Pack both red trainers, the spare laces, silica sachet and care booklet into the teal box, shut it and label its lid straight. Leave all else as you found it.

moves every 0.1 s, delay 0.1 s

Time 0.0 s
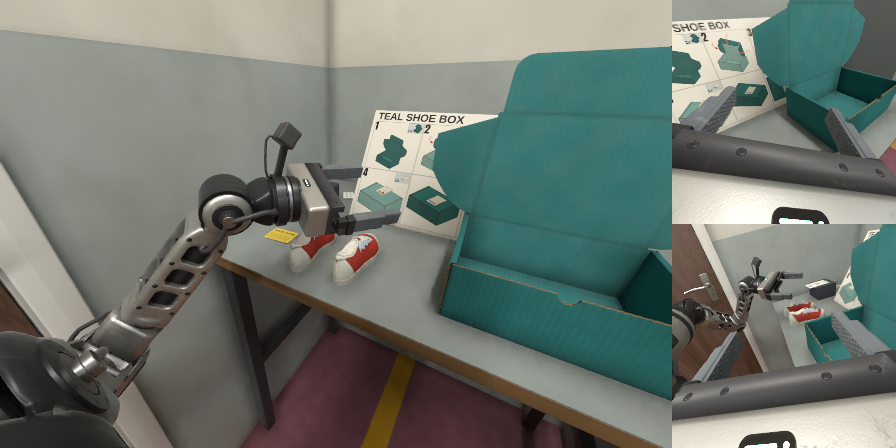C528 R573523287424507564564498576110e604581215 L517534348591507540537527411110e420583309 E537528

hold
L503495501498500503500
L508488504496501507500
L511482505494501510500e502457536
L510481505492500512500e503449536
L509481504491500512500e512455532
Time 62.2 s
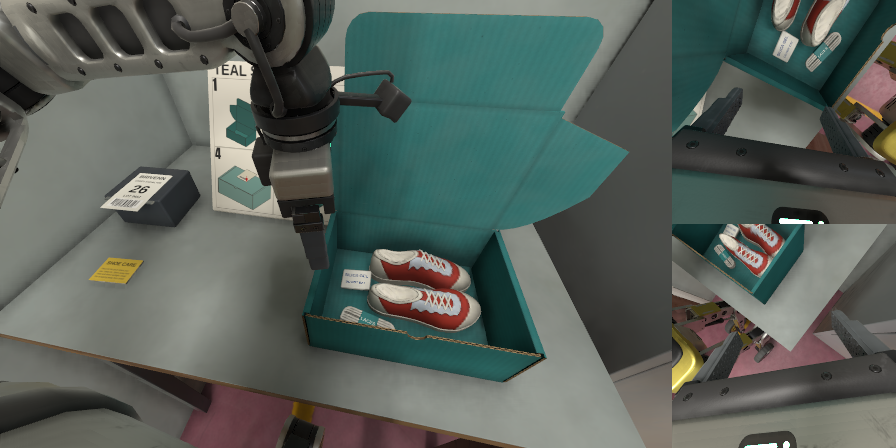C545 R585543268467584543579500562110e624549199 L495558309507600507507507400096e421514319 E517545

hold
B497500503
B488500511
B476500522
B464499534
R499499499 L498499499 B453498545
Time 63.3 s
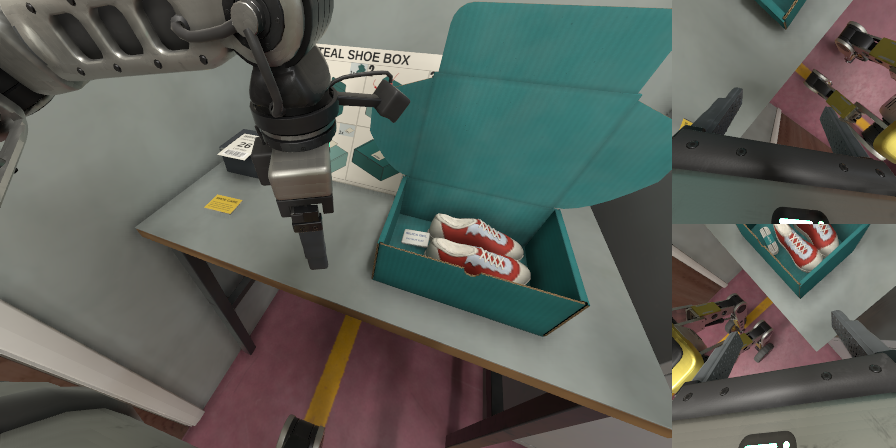C545 R585543268467584543579500562110e624549198 L495558309507600507507507400096e418514313 E517545

B441497557
B448498550
B457498542
B468499531
B480499520
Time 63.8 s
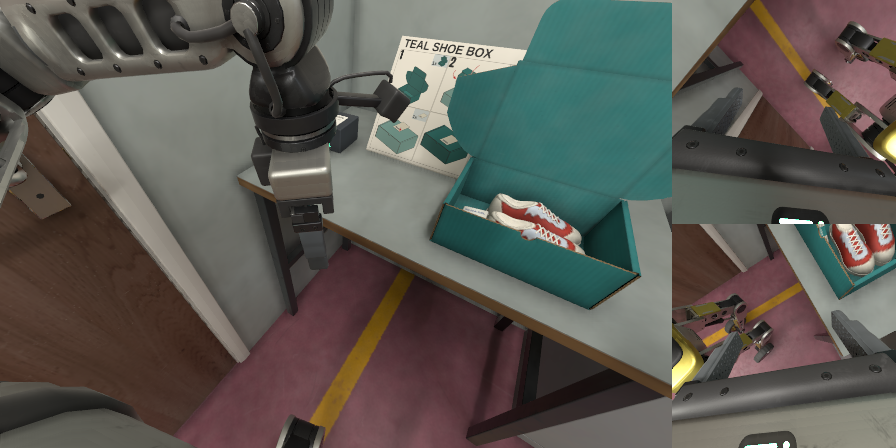C545 R585543268467584543579500562110e624549199 L495558309507599507507507400096e421514319 E517545

L501501501 B492500508
R501501500 L502501501
hold
L500500500
hold
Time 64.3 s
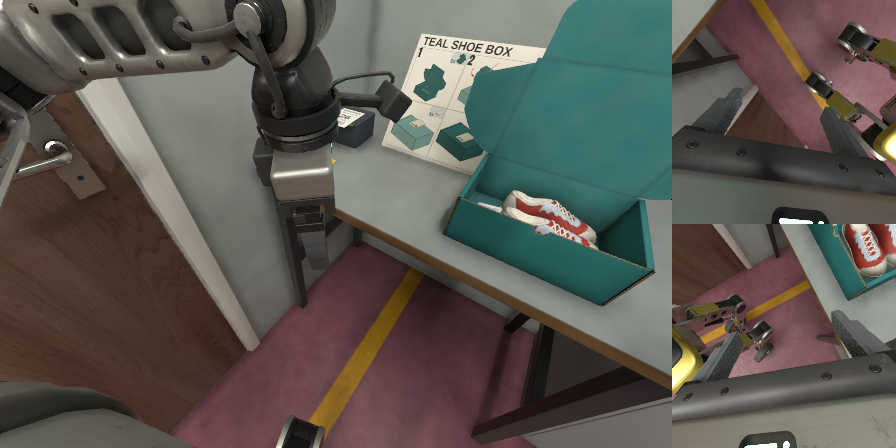C545 R585543267467584543579500562110e624549199 L495558309507600507507507400096e421514319 E517545

hold
hold
L499503513501496498500
L497506529502492496500
L495510545502488494500
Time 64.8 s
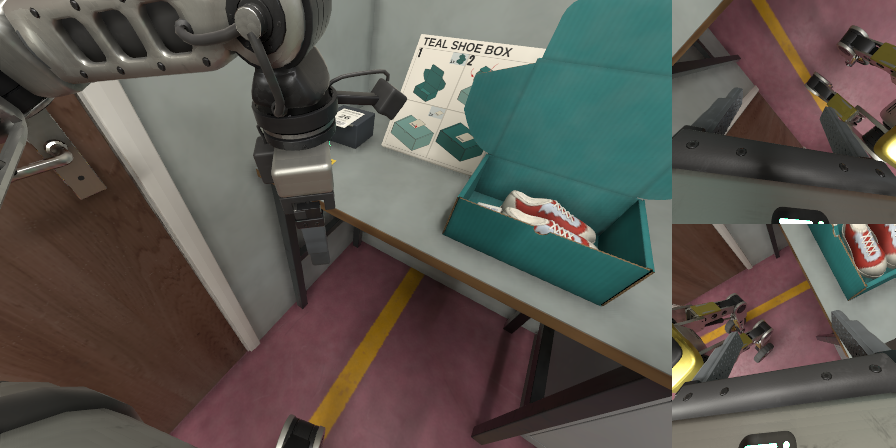C545 R585543267467584543579500562110e624549199 L495559311508599508509507401096e420515319 E517545

L494512556503485492500
L494513563504482491500
L493513565505482491500
L493514565505482491500e492511497
L493514565505482490500e497508499
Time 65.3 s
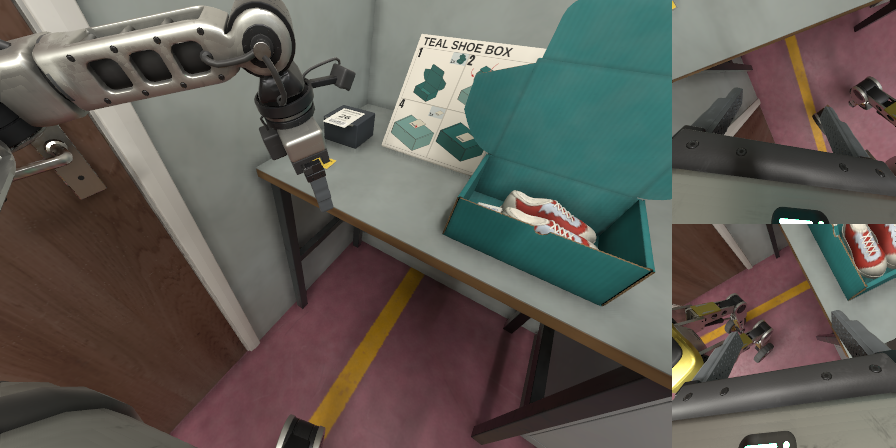C545 R585543267467584543579500562110e624549199 L492565340518597517537509408096e413523316 E517545

L493513565505482490500
L492513565505482491500
L493513566505482491500
L493512565505482490500
L493512564505482490500
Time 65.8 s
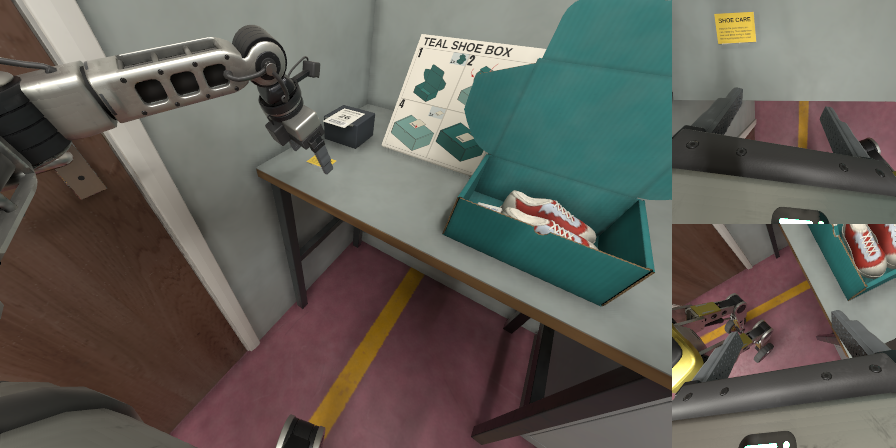C545 R585543267467584543579500562110e624549199 L487573378526591533569506428096e414528317 E517545

L494511560505483491500
L496509548504487493500
L497506533503491495500
L499502517502495498500
L500500506501498499500
